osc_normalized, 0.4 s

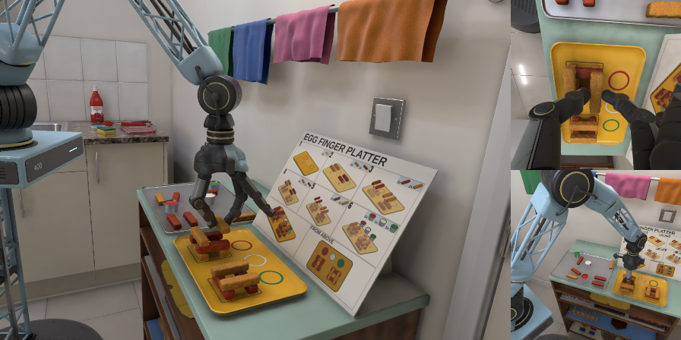R 647 -195 949, 2 0 -100, 92 40 2, 17, tips 0 -20 177, 30 123 159, 0 19 179, -30 116 164. Camera 673 -961 1277, 6 96 -27, 100 -5 5

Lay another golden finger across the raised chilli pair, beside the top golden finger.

[0.000, -0.001, -0.112, -0.001, 0.000, 0.014, 0.98, 0.000, 0.000, 0.000, 0.000, 0.000, 0.000, 0.000, 0.012, 0.003, 0.000, 0.017, -0.017]
